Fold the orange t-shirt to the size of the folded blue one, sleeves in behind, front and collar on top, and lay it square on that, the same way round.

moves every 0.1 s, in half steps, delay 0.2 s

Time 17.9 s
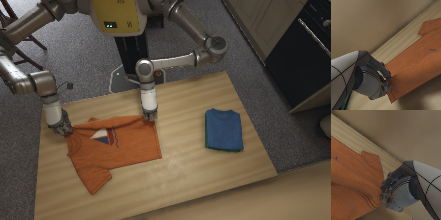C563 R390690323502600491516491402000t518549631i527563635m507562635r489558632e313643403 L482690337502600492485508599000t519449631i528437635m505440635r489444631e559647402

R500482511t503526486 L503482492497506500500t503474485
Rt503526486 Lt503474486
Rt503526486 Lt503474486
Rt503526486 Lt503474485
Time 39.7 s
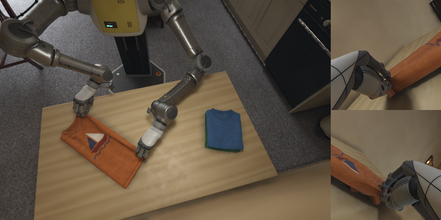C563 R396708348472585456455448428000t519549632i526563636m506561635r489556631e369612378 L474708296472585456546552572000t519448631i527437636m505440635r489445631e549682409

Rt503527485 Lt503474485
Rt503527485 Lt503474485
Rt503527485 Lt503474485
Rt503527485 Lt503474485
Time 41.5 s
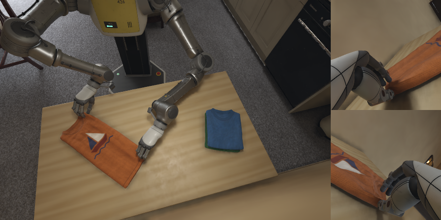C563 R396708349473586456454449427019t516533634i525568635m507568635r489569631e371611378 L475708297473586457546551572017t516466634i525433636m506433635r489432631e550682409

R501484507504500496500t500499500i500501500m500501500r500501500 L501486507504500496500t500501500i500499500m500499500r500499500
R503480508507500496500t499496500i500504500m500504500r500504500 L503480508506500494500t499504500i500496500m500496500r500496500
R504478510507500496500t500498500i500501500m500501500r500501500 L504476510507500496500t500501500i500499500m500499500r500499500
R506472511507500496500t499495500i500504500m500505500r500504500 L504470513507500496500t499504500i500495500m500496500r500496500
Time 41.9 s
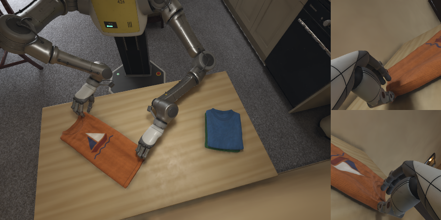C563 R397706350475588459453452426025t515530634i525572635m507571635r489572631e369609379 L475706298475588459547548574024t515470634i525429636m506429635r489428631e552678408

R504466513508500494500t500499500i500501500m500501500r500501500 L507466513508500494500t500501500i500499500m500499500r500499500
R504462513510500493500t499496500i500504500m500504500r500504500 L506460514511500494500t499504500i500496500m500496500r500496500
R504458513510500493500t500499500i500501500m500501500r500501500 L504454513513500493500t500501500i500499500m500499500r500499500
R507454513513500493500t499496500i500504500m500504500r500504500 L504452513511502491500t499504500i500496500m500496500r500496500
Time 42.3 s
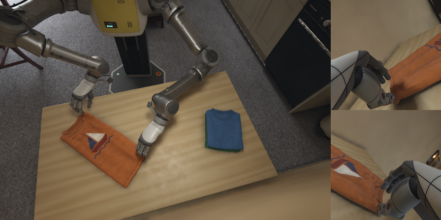C563 R399700352478591465452459423032t515526634i525575635m507575635r489576632e366602381 L477700301478591465549541577030t515473634i525426636m506426635r489425631e555671407

R507454513513500493500t500499500i500501500m500501500r500501500 L506452514511502491500t500501500i500499500m500499500r500499500
R504456513511500491500t499496500i500504500m500504500r500504500 L507452513513500493500t499504500i500496500m500496500r500496500
R503458511510500493500t499494500i500506500m500506500r500506500 L503458511511500494500t499507500i500494500m500494500r500494500e500444483
R503466508507500496500t499493500i500507500m500507500r500507500 L503466508508500494500t499509500i500492500m500492500r500492500e499456487
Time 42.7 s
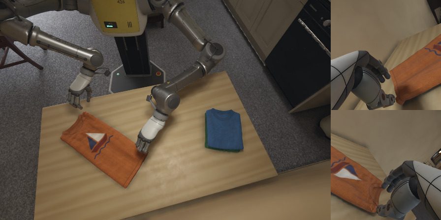C563 R401690355483595473450468420039t514523634i525578635m507578635r489579632e360593386 L478690304483595473551531580037t514475634i525423636m506423635r489422631e558659404

R503476506506500497500i500505500 L501474507
L501488504501500499500
hold
hold
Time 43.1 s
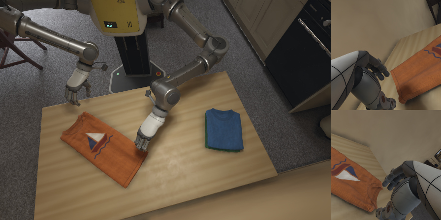C563 R402684356487597478449474418053t513517634i525586635m507585635r489586632e355588389 L479684305486597478552526581053t513484634i525415636m506414635r489414631e559650402

hold
R499498504
hold
B500497502
B500491508
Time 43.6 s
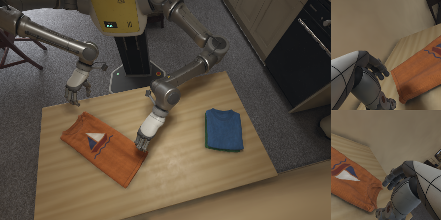C563 R401684356487597478449474418053t513516634i525586635m507586635r489586632e355588389 L479684305486597478552526581054t513485634i525414636m506414635r489414631e559649402

B499482515
L494496503 B499474522
B499466529
B500458535
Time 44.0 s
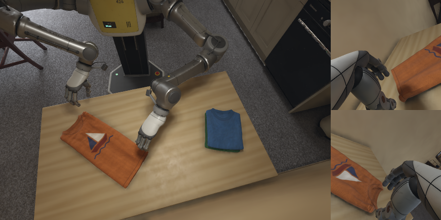C563 R401684356487597478451474417053t513516634i525586635m507586635r489586632e354588388 L481685306487597478550526583054t513485634i525414636m506414635r489414631e557649405

B500452540
B500446545
B500441550
B500437553
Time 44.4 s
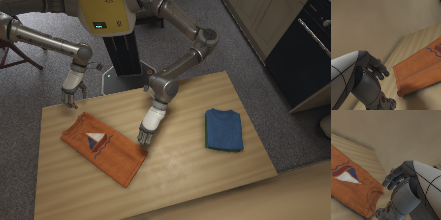C563 R398684352489597476460474412053t513516634i525586635m507586635r489586632e347588379 L482684311489597477541526587054t513485634i525414636m506414635r489414631e548649418

B500433556
B501431558
B501431558
B501431558
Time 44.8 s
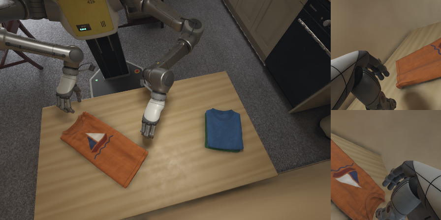C563 R394684347493597475474474407053t513516634i525586635m507586635r489586632e340588365 L483684320493597475527526593054t513485634i525414636m506414635r489414631e532649435

B501432558
B501434556
B500437553
B500441549
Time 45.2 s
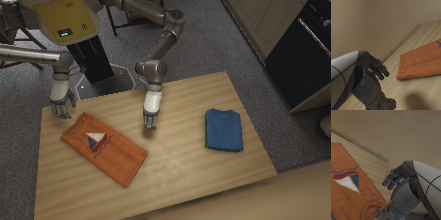C563 R391684339498597474491474404053t513516634i525586635m507586635r489586632e335588348 L483684329498597474510526596054t513485634i525414636m506414635r489414631e510650451

B500445546
B500451541
B499459535
B499466529
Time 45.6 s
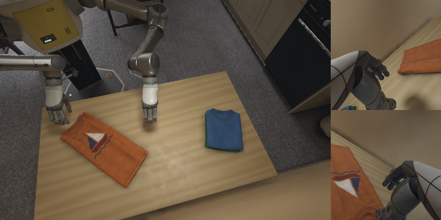C563 R389684333502597474506474404053t513516634i525586635m507586635r489586632e332588332 L482684336502597474495526596054t513485634i525414636m506414635r489414631e490650462

B499473523
B500482516
B500490508
hold
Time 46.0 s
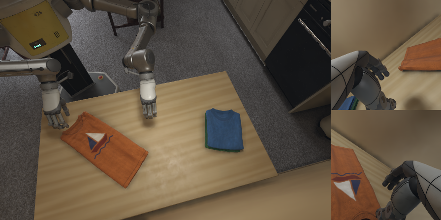C563 R388684329504597475515474405053t513516634i525586635m507586635r489586632e332588323 L481684341504597475486526596054t513485634i525414636m506414635r489414631e477649467

hold
hold
hold
hold
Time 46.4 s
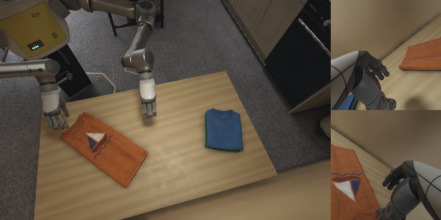C563 R388684328505597475516474405053t513516634i525586635m507586635r489586632e332588321 L481684342504597475484526595054t513485634i525414636m506414635r489414631e475649467

R501502493501496499500 L489500497501496501500
R507504487503490500500 L480502492500492503500
R510506482506486500500 L474506489500490503500
R511506480504486499500 L472506489501488504500
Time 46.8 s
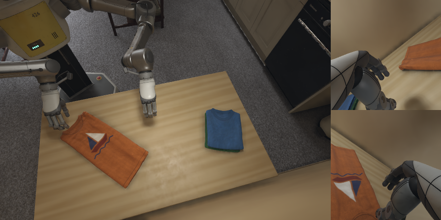C563 R389684327505597475518474405053t513516634i525586635m507586635r489586632e331588321 L480684341504597475483525595054t513485634i525414636m506414635r489414631e475650467

R513506479504484499500 L467506487503486506500
R514506477506482500500 L466508486503486506500
R514508474507482499500 L463508486501486504500
R517508472506480497500 L463508486501484504500
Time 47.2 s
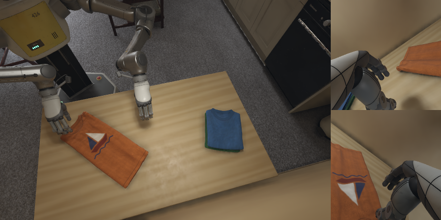C563 R392686323507598479528478407053t513516634i525586635m507586635r489586632e326589318 L474686339503597476474524594054t513485634i525414636m506414635r489414631e474654463

R517508472507478499500 L460508483503482506500
R518510470507478499500 L457510483501482507500
R518510470507478499500 L457510483501484507500
R521510470508478497500 L457510483503482506500
